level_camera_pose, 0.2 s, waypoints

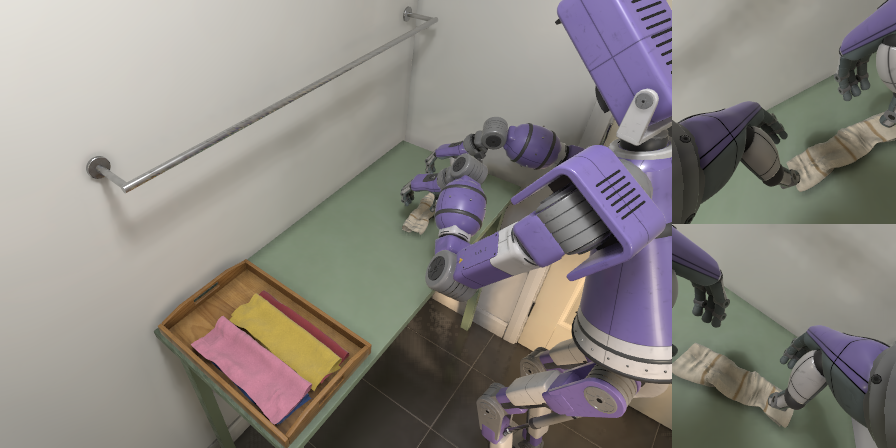R 304 866 1154, -14 99 -2, -83 -11 54, 50, tips 15 14 125, 21 79 125, 4 79 125, -12 79 121. L 232 866 1032, -4 99 13, 83 10 -54, 54, tips 15 -12 125, 21 -81 125, 4 -81 125, -12 -82 122. Base. Camera 972, -1 68 74, 100 2 0
R576716538486599498417489554050t500500500i500500500m500500500r500500500 L558716508496599513583510446054t500500500i500500500m500500500r500500500 B500500500

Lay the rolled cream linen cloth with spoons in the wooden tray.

R575725538483599501417486555050 L558725507499599511584507446054r500501500
